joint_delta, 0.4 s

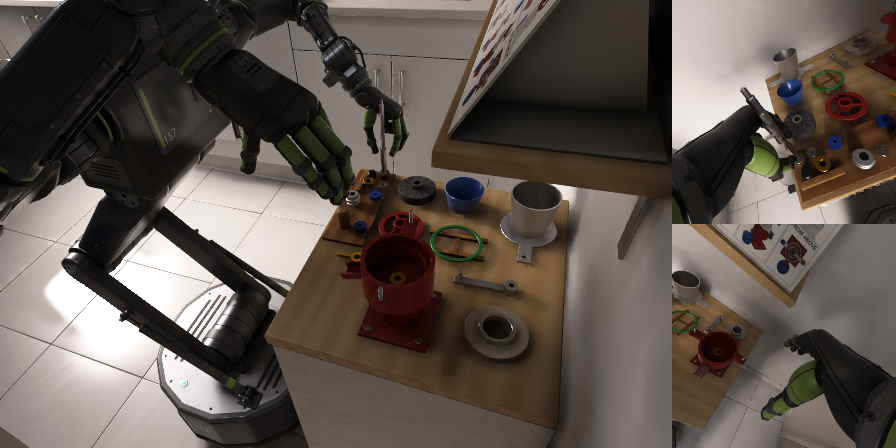R joints 116 54 -75 105 -95 97 -130, 467 -240 393, 0 0 -100, 100 0 0, 96, tips 15 -12 123, 21 106 124, 4 106 125, -13 107 122, -28 104 102. L joints 49 83 -66 133 43 -47 72, 405 257 88, 7 -28 -96, -100 -3 -6, 27, tips 15 -26 125, 24 -68 126, 6 -67 126, -10 -40 66, -22 -39 59. Torso joints 342. Base. Camera 687 -588 686, -34 66 -68, 92 37 -10

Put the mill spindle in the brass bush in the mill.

L498493500502490493510492t500494500i499508500m500506500r500500500l500500500 B500500500
